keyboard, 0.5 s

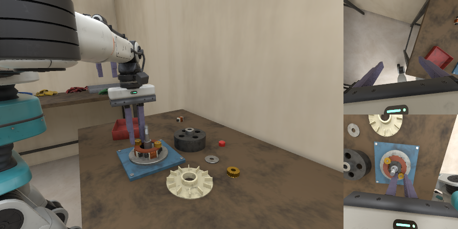R -121 230 510, 0 100 0, -91 0 -42, 20. L -351 53 969, 0 100 0, 78 0 -63, 128. Base. Camera 292, -1 29 96, 100 5 0

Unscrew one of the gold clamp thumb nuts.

R> a2 s3 q47 x20
